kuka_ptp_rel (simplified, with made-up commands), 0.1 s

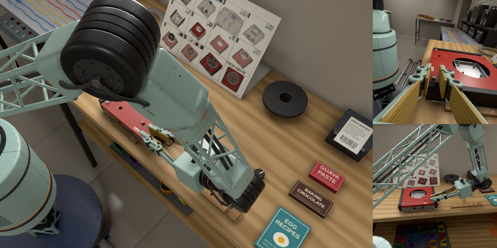R joints 110 54 100 28 96 12, -1 -539 86, 72 63 -30, 66 -75 0, 20. Torso joints 75. Base. Camera -534 -585 947, 54 -6 -84, -12 -99 0

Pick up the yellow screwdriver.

PTP_REL {A1 0.00, A2 -0.17, A3 -0.01, A4 0.01, A5 0.18, A6 0.10}
